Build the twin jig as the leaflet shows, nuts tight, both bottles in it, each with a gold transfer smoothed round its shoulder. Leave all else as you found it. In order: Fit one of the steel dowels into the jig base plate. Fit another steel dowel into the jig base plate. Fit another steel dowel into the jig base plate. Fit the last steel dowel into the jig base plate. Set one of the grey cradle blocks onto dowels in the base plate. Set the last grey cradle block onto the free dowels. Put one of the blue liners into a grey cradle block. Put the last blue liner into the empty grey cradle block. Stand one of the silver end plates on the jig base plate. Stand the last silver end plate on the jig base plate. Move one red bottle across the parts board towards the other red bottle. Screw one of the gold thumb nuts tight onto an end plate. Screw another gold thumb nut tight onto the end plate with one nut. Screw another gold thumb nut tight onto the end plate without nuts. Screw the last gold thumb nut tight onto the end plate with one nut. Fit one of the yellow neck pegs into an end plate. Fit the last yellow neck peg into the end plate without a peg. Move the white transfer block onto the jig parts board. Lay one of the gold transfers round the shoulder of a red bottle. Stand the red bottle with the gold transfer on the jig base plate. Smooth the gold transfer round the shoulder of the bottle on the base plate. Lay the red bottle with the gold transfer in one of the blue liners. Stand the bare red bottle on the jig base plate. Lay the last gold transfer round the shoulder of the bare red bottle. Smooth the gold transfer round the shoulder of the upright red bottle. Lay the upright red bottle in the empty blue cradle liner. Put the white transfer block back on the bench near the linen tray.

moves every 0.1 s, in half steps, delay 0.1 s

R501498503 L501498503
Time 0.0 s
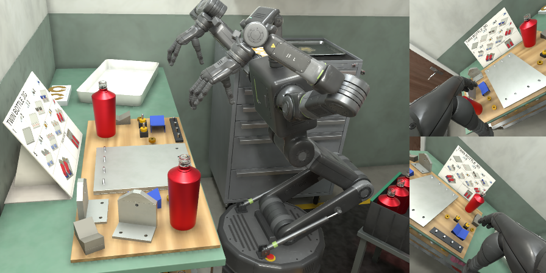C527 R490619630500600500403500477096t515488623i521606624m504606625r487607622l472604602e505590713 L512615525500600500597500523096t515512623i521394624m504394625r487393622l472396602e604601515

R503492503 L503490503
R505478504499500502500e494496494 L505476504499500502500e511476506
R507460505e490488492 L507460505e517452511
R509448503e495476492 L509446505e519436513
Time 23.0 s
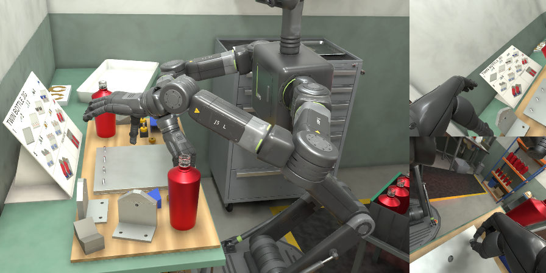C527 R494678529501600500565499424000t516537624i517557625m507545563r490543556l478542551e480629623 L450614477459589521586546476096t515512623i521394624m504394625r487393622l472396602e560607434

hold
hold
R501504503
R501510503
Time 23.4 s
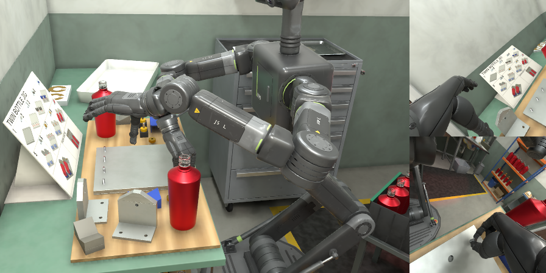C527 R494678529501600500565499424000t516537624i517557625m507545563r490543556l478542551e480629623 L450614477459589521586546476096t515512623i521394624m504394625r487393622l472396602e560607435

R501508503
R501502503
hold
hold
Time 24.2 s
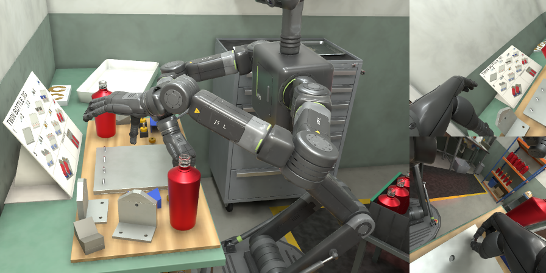C527 R494679529501600500565499424000t516536624i516558626m507545563r490543556l478542551e480630623 L450614477459589521586546476096t515512623i521394624m504394625r487393622l472396602e560607434

R501486503t500498500i500502500
R501478503t500498500i500502500
R502474501t500495500i500505500m500500502r500499502l500499501
R501476503t499495500i499504500
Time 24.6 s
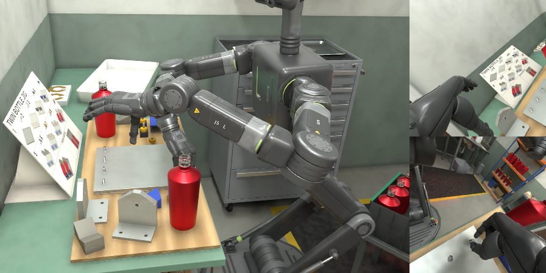C527 R494676529501600500565499424005t516533624i517561625m507545563r490542556l478542551e479627623 L450614477459589521586546476096t515512623i521394624m504394625r487393622l472396602e560607434

Rm500499507r500498506l501498505
R501494503i499501500m500499504r500499504l500499504
Rm500499506
Rm500500505r500500505l501499503
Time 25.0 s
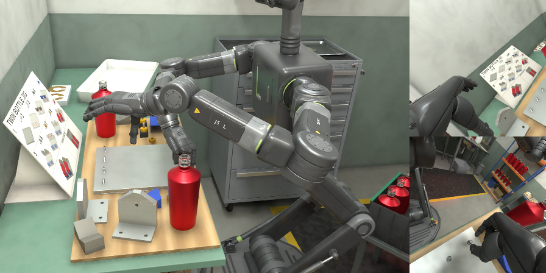C527 R494674529501600500565499424009t515530624i516564626m507544569r490541561l478540555e479627623 L450614477459589521586546476096t515512623i521394624m504394625r487393622l472396602e560607434

R501498504m500500505
R498496523500498500500l501499503
R496492545500496500500
R493492572500494500500
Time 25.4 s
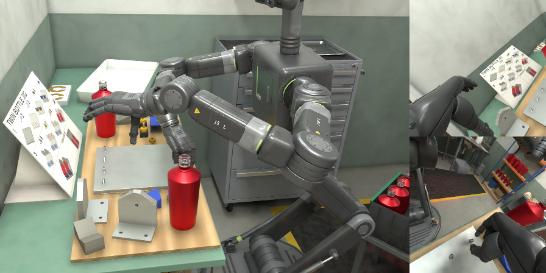C527 R493673534501600500567500425009t515530624i516564626m507544574r490540566l479538559e479627627 L450614477459589521586546476096t515512623i521394624m504394625r487393622l472396602e560607434

R489496594500492500500e509496580
R490498605500490500500e514494590
R488498609500490500500e518492590
R489498607500490500500
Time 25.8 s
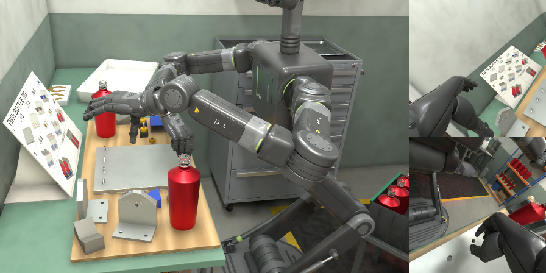C527 R490673555500600500571499430009t515530624i516564626m507544574r490541566l479538559e482626645 L450614477459589521586546476096t515512623i521394624m504394625r487393622l472396602e560607434

R487496606500490500500
R488498609500490500500
R488498609500490500500
R488498610502490501500e541486574
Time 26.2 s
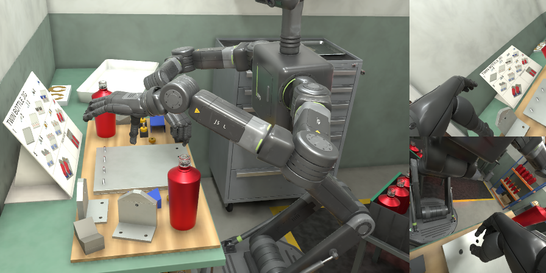C527 R487673577500600499576499435009t515530624i516564626m507544574r490541566l479538559e489625664 L450614477459589521586546476096t515512623i521394624m504394625r487393622l472396602e560607434

R488498609503490499500e542482571
R486498608503490499500e544482565
R487498606500492500500
R488498604500492500500
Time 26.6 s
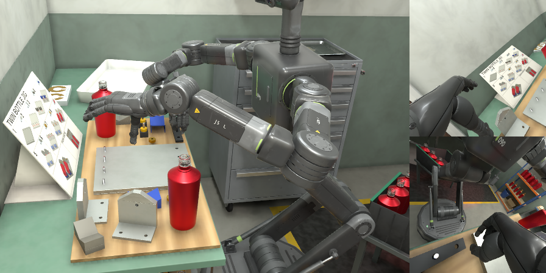C527 R484673600500600499580499440009t515530624i516564626m507544574r490541566l479538559e499622678 L450614477459589521586546476096t515512623i521394624m504394625r487393622l472396602e560607434

R490500597502492501500
R493508566502494501500
R497516533
R500514513
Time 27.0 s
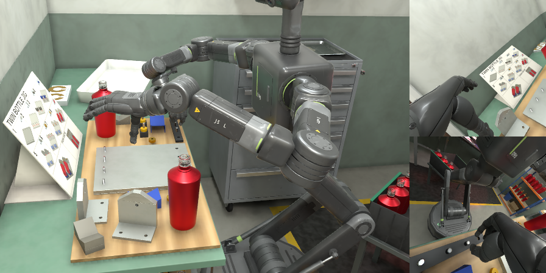C527 R483674614500600499583500444009t515530624i516564626m507544574r490541566l479538559e506621685 L450614477459589521586546476096t515512623i521394624m504394625r487393622l472396602e560607434

R501508504
R501502503500498500500
hold
hold
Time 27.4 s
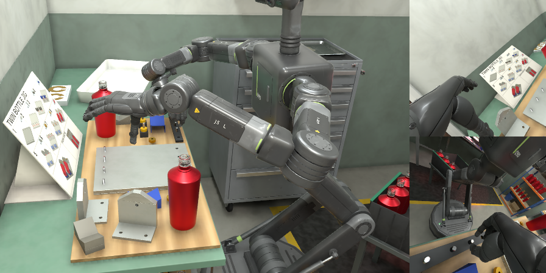C527 R483676615500600499583500444009t515530624i516564626m507544574r490541566l479538559e507621686 L450614477459589521586546476096t515512623i521394624m504394625r487393622l472396602e560607434

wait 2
R501508498502502501500
R501520498
R503524499
R502520501
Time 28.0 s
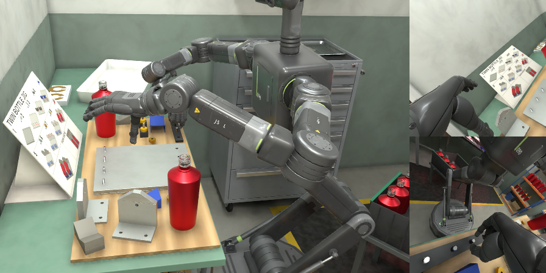C527 R483679615500600500583500444009t515530624i516564626m507544574r490541566l479538559e506622685 L450614477459589521586546476096t515512623i521394624m504394625r487393622l472396602e560607434

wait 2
R502498501
hold
Rt500503500i500497500
Rt500505500i500495500
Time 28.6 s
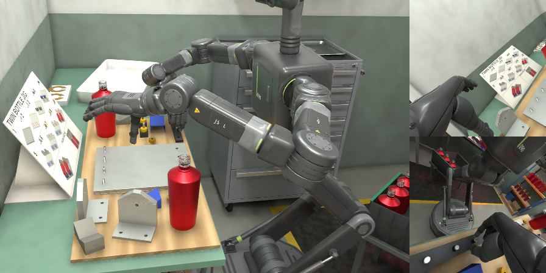C527 R483681615500600500583500444008t515530624i516563626m507544574r490541566l479538559e506623685 L450614477459589521586546476096t515512623i521394624m504394625r487393622l472396602e560607434

Ri500495500
Rt500504500i501494500
Rt500504500i501494500
Rt500504500i501494500
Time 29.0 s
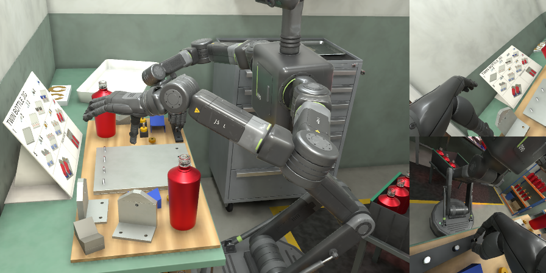C527 R483681615500600500583500444001t515535625i516558626m507544574r490541566l479538559e506623685 L450614477459589521586546476096t515512623i521394624m504394625r487393622l472396602e560607434

Rt500503499i500495498
Rt500509497i501490496m500500498r500500498l500501499
Rt501515494i502485493m500500497r500500497l501500497
Rt502516494i503485494m500500497l501500497
